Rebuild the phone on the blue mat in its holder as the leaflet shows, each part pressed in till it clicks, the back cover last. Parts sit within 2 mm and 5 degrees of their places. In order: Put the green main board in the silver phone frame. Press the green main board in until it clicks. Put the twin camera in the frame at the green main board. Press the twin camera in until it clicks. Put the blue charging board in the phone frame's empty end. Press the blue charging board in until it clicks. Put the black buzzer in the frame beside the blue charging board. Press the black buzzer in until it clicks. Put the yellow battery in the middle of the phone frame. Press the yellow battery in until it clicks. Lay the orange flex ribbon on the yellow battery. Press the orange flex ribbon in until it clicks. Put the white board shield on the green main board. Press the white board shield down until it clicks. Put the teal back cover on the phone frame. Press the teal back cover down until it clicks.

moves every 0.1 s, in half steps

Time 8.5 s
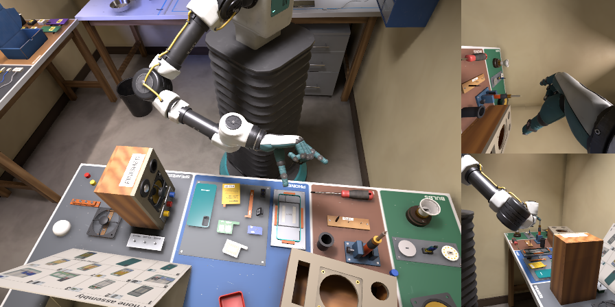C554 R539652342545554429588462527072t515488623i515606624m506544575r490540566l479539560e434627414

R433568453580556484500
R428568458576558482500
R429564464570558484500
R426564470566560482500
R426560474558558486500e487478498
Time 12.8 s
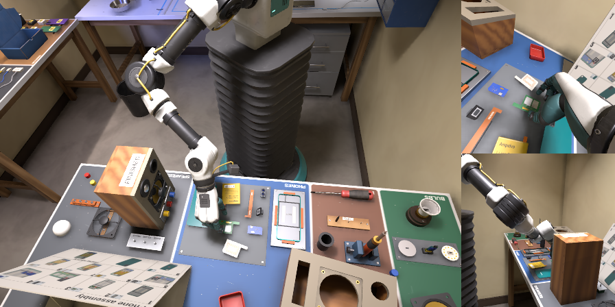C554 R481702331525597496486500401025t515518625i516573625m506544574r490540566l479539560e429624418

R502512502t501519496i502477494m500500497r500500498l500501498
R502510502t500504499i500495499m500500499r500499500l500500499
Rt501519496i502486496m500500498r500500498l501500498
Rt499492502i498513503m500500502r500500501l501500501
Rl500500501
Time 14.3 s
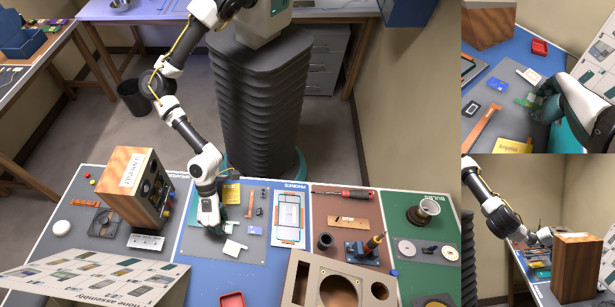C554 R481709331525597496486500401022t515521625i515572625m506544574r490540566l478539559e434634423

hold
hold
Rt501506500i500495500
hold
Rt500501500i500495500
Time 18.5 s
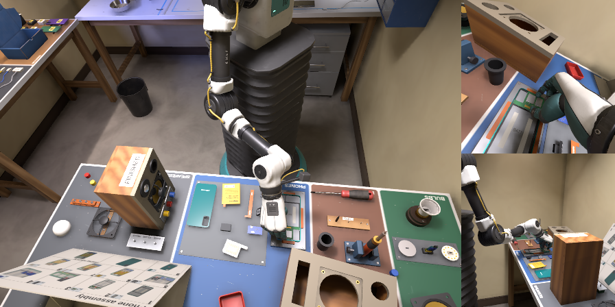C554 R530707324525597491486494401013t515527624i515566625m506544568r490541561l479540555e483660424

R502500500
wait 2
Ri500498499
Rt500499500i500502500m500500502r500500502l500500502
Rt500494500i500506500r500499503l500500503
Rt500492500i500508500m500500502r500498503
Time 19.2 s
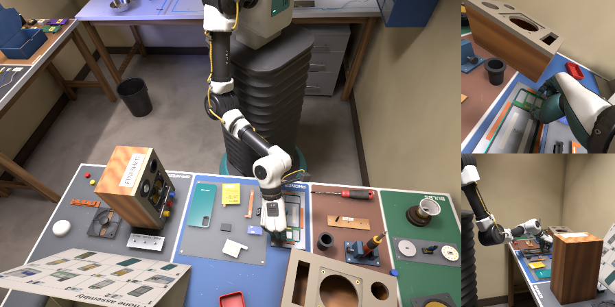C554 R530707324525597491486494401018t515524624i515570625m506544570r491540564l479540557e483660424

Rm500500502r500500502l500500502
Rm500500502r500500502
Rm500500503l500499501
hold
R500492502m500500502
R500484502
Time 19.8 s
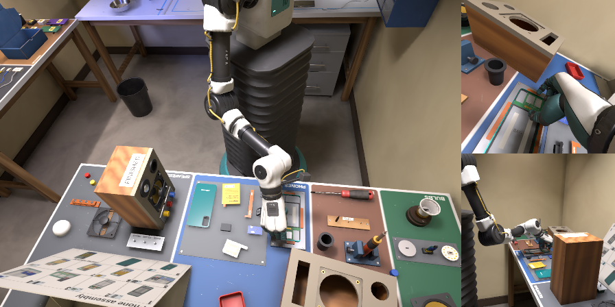C554 R530707324525596491486494401025t515519624i515575625m506543574r491540566l478539559e483660424

R500482498498508500500
R500486490496520501500
R501492486494530501500
R501496484492536503500
R499498484492536503500
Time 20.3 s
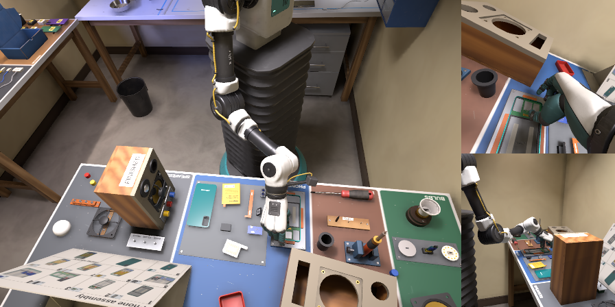C554 R530705320521596482466490407025t515519624i515575625m506543574r491540566l478539559e488661423

R500498486492536503500
R500502488494530501500
R501510494496518501500
R500518498498508500500
R500524502
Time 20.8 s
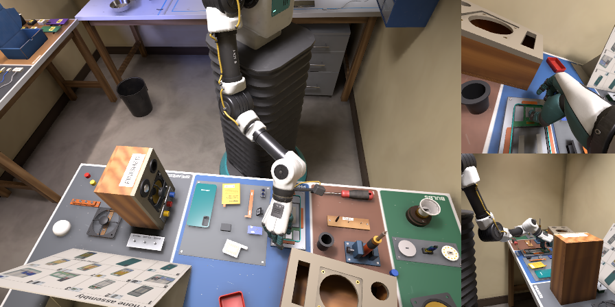C554 R530707317516596475450486415025t514519624i515575625m506543574r491540566l478539559e496660422

R499532504
R498542502
R498544500t500500501
Rt500499502
hold
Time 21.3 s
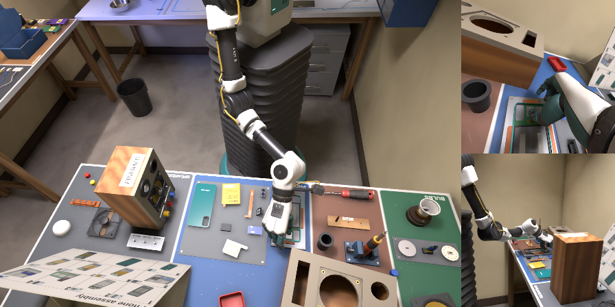C554 R530707318518595476450487414023t515521623i515575625m506543574r491540566l478539559e496660421

hold
Rt500497502
R494540503t500501502i500495500
R494526503t500499501i500497500
R495506505t501511499i502486498m500500498r499501499l501500499
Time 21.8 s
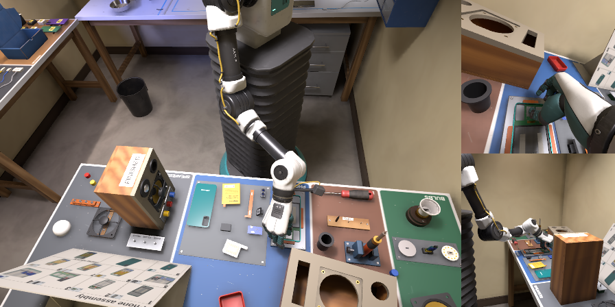C554 R530707318518596477450488414019t517523624i515571625m506543574r491540566l478539559e496660421

R492476512499500504500t502529491i505470490m500500497r500500497l501500497
R490450524498494502500t504546478i508457477m500500497r500500497
R481448554500486500500t505541476i506463476m500500497r500500497l501500497
R473474588506478499500t504529483i504473483m500500497r500500497l501500498
R466494606508474499500t500486505i497515506m500500503r500500503l500500503
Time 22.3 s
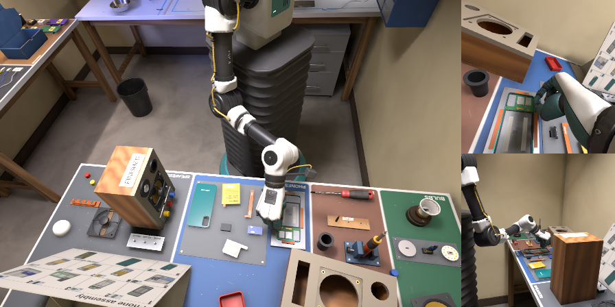C554 R525701330519596481459490409000t513543619i518550620m506544569r490540561l479539555e486662428

R468498607508472497500t501484505i497516506m500499504r500501504
R467502603509474496500i498515505
R469502601509474496500t500493502m500500502r500500501
R470502595510474498500
R476504583508478499500t501500500i499501500
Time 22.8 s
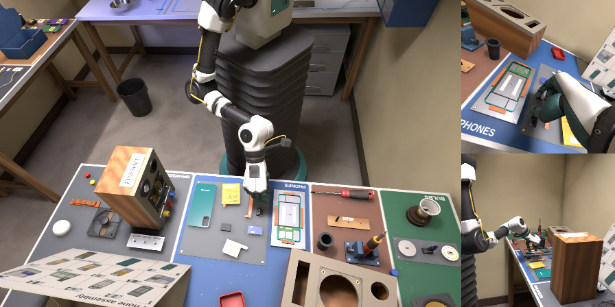C554 R517701355524597493480498402012t514528624i516566626m507543574r491540566l479539559e464660446

R484512558506484499500t501501500
R491518532
R498514511
R501506504502500500500
hold
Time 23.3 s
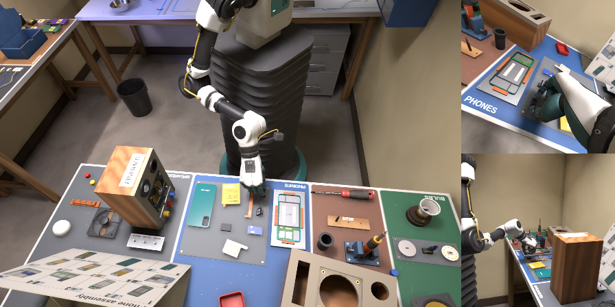C554 R516704361525597496485500401011t515529624i515566626m507543575r491540566l479539559e457658451

hold
Rt500501500
hold
R504498497
R506498497
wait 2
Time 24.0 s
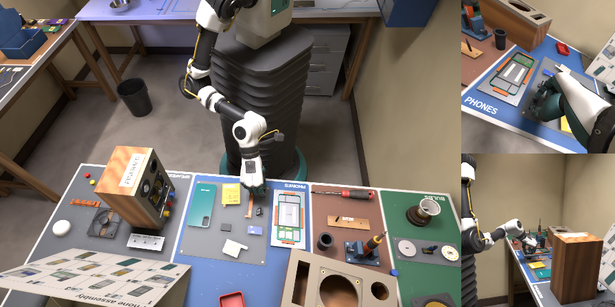C554 R516704361526597496485500401010t515530624i515566626m507543575r491540566l479539559e458658451

hold
R498504500500492500500
R496512501500486500500
R498516500500488500500
R500514502500494500500
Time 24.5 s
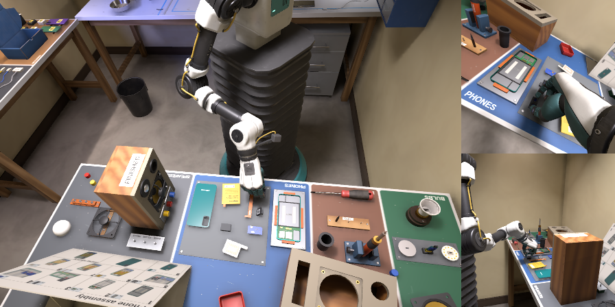C554 R515707361526597498492500400010t515530624i515566626m507543575r491540566l479539559e455657450

R502508502
R502502502500498500500
hold
hold
hold
Rt500504500i501495500
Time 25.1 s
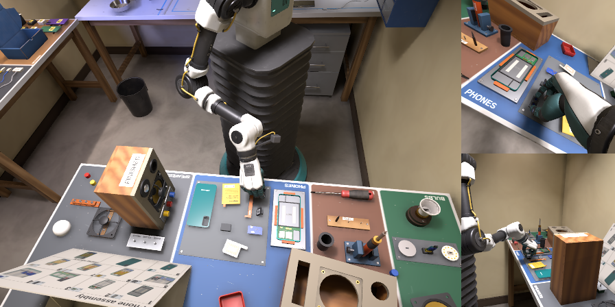C554 R515708361526597498493500400010t515530624i515566626m507543575r491540566l479539559e455657450

hold
Rt500504500i500497500
Rt500505500i499500500
Rt500502499i500496499
R502500500t500505498i501491497m500500498r499501498l500500499
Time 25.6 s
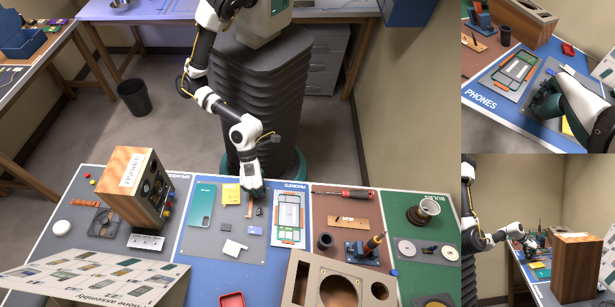C554 R515707361526597498493500400004t515533624i515563626m507543575r491540566l479539559e455657450

Rm500500497r500500497l500500497
Rt500504499m500500497r500500497
Ri501495499m500500497r500500497l500500498
Rm500500497r500500497l500501498
Rm500500497r500501498
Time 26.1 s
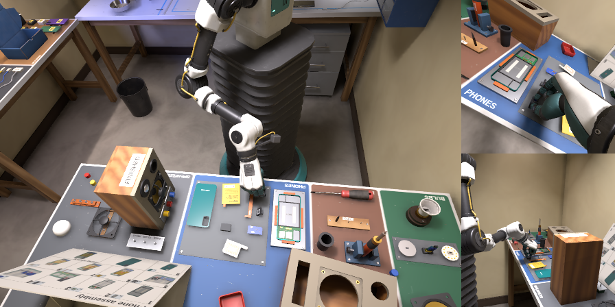C554 R515708361526597498493500400002t516534624i516559625m507543570r490540561l478540555e455657450

hold
R502498502m500500497r500501499l500501499
R502496502
R504492499t500503499m500501499
R505478495i500496499
R510466486m500500501l501499500
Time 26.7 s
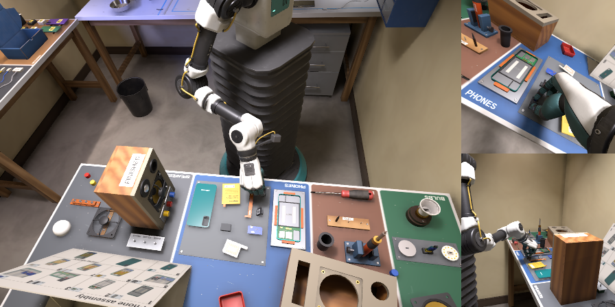C554 R515706361526597498493500400003t515534624i516559625m507544567r490541560l478541554e455657450

R526470461500502500500t500503499
R545482433500504500500r500500501
R558492413500506500500
R563496406
R562496402498504500500
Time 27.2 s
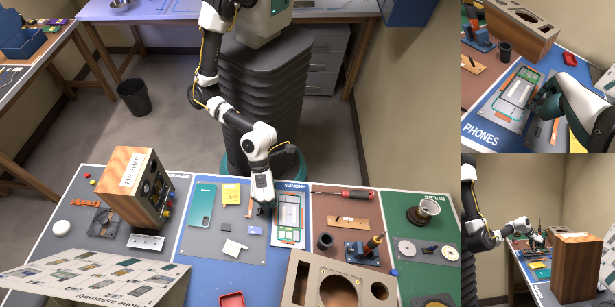C554 R525702344526597498490500401003t515533624i516559625m507544567r491541560l479540554e469661437

R562496404498506500500
R557496411
R551498420500504500500t500504499
R536504441i501496499r499500499
R521512468t500505499i501495499
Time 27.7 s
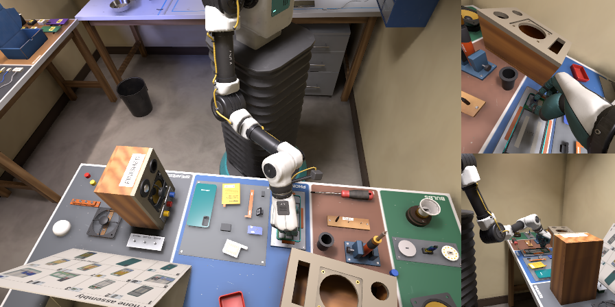C554 R538703323526597497487501401003t515534624i516559625m507544567r490541560l479540554e490660420

R508510490498502500500m500500499
Rt500503499i500497499
Rm499500500
hold
Rm500500501l500500501
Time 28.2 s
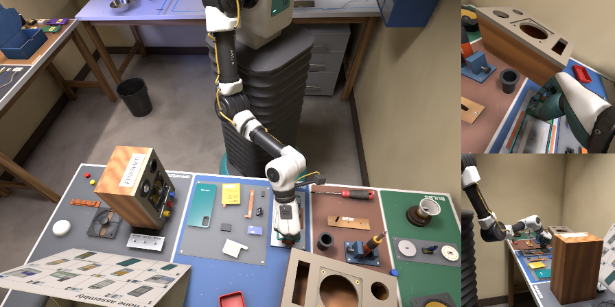C554 R540704321526597496486500401003t515533624i516558625m506544567r490541560l478540554e492659419

R500498502
hold
R498500500500494500500
R496502499500490500500
R494506499
R498506500500496500500
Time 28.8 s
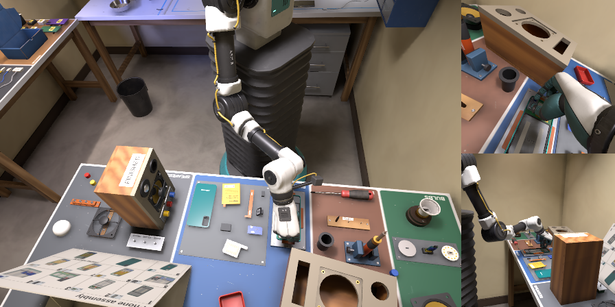C554 R539706321526597497490500400003t515534624i516559625m507544568r490541560l478540555e491659419

hold
R502498502r500500501
hold
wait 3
R499496504
hold
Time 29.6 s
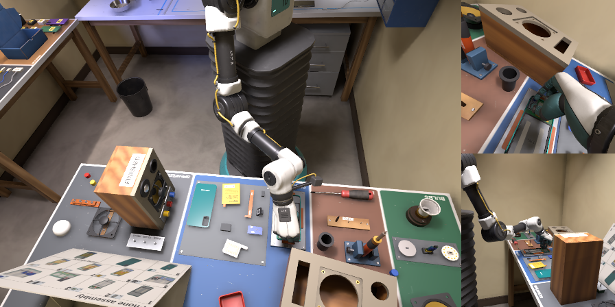C554 R539706321526597498491500400002t515534624i516558625m507544568r490541561l478540555e491659419

hold
hold
hold
Rt501500500i500500499m500500502r500500501l501500501
Rt500495500i499506500m500501503r500499503l500500502
Rt500491500i499510500m500501504r500498504l500500503
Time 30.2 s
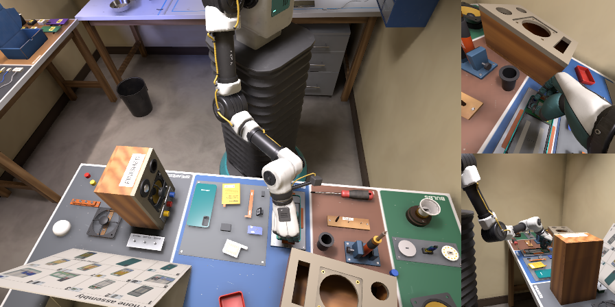C554 R539706321526597498491500400004t515533624i516560625m507544569r490541562l478540556e491659419

Rt500491501i499510501l500500502
Rm499500502r500500502l500500502
Ri500502500m499500502
Rr500501501
Rm500499501l501499501
R500488502m500499501
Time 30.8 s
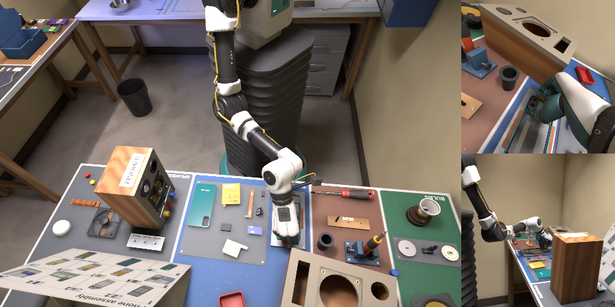C554 R539706321526597498491500400018t515524625i515569625m506544574r490540566l478540559e491659419

R500480502498504502500
R498480500496514503500
R498488500494528503500
R495494497492536503500
R495496497491538504500
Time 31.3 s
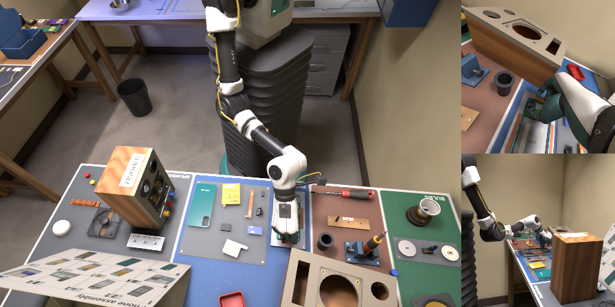C554 R538704320523597491476496403018t515524625i515569625m506544574r490540566l479539560e494660420

R495498497491538504500
R495498497491540504500
R495498495491540504500
R495498495491538504500
R497504496492528503500
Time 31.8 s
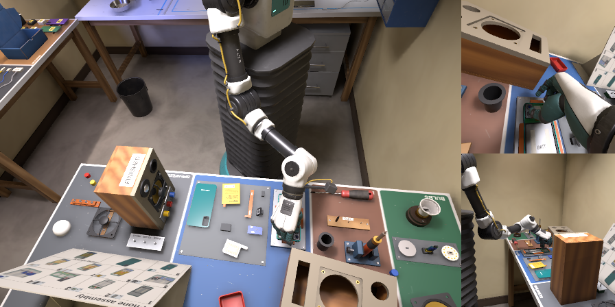C554 R536704318515596476445488417018t515524625i515569625m506544574r490540566l479539560e503659421

R500512500494516503500
R498524502498508502500
R498528502
R497540505
R496548503
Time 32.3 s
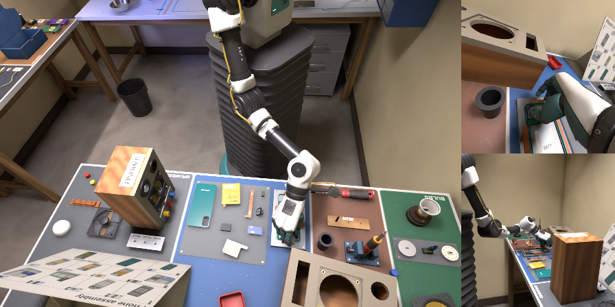C554 R536706318512595473439486422016t515526624i515569625m506544574r490540566l479539560e506658420

R496548501
hold
hold
Rt501496502
Rt501495502
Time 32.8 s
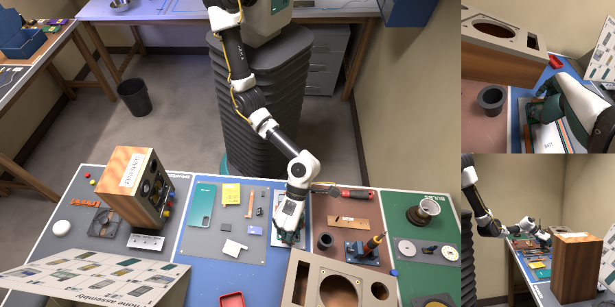C554 R537706318513595473439487422014t514527623i515569625m506544574r490540566l479539560e506658419

R492536499t501489502i500505500
R492518499t502487502
R488492502499506504500t502486502
R483462507498514502500t501487502
R472450513500530498500t499488502
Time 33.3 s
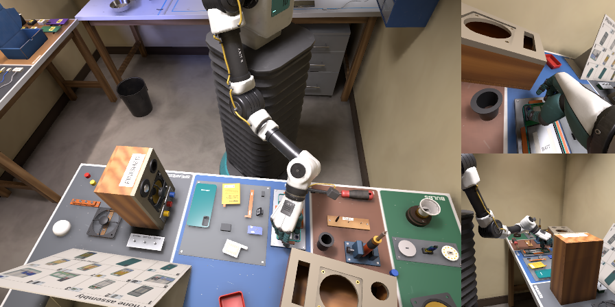C554 R534704318511596474436487424029t516515625i515574625m506544574r490540566l479539560e505659420

R455462522501550494500t499501500
R442490529503564491500t499506499
R436502528503568493500t499507499
R433504524505570493500
R435504524505570491500
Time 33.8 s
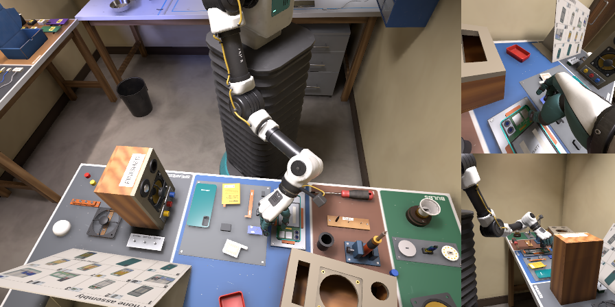C554 R521701323503596472407493465026t515518625i515574625m506544574r490540566l479539560e505657417

R435506524505570491500
R437506523505568491500
R451512519503554493500
R470522513503534495500
R487522508502514498500
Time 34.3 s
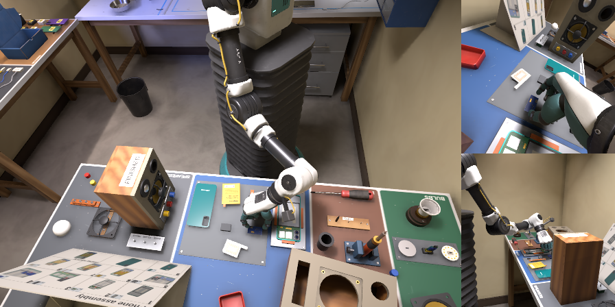C554 R507704328497597475401500513025t515519625i515574625m506544574r490540566l479539560e503654411

R496510503
hold
hold
hold
R502504500
R502512500500500502500
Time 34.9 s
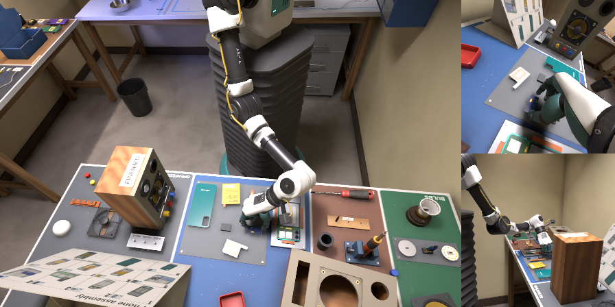C554 R507706328497597475401500515025t515519625i515574625m506544574r490540566l479539560e503654410

R502514500
R500512502
hold
hold
R500496502
